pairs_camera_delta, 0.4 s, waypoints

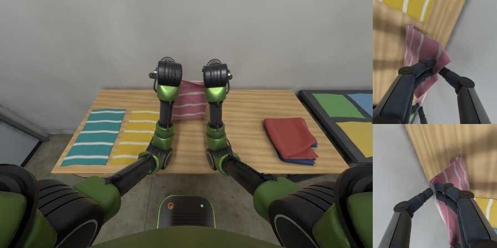R 114 -220 648, -1 5 100, -24 97 -5, 2, tips 0 -11 146, 12 8 147, -12 8 146. L -72 -219 629, 0 5 100, -25 -97 5, 0, tips 0 9 146, 12 -5 147, -12 -8 148. Base. Head 0 54. Camera 1534, 0 -58 -82

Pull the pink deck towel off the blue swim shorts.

R: position x=+1 y=+160 z=+27 rotation rx=-5.6 ry=+0.2 rz=-0.1 grip=-2 thumb thumb_x=+0 thumb_y=+25 thumb_z=-14 index index_x=+0 index_y=-19 index_z=-9 middle middle_x=+0 middle_y=-18 middle_z=-8 | L: position x=+0 y=+167 z=+28 rotation rx=-5.7 ry=-0.1 rz=-0.1 grip=+1 thumb thumb_x=+0 thumb_y=-27 thumb_z=-15 index index_x=+0 index_y=+19 index_z=-10 middle middle_x=+0 middle_y=+21 middle_z=-10 | base forward=+0 left=+0 turn_left=+0.0 | head pan=-0.2 tilt=+0.0
